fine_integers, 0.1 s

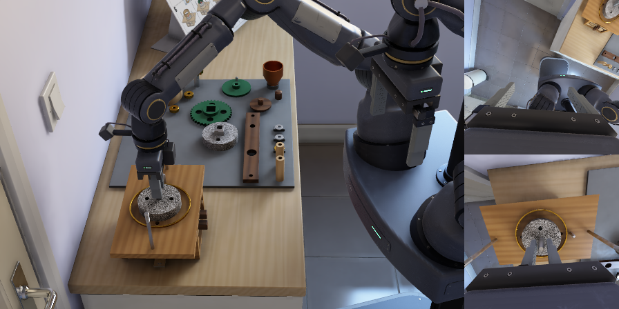R 590 -140 143, 0 0 -100, -30 -95 0, 20. L 268 220 493, 0 0 -100, 0 -100 0, 110. Base. Camera 653 864 1070, -17 -74 -65, -97 25 -4
58996,-13992,14307,-31026,4764,6,1970,26786,21997,49274,31411,-11,-27,11000,0,0,0

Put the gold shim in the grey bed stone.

58423,-14281,17529,-31033,4758,15,1970,26753,22011,49286,31412,-10,-6,11000,-12,-5,1
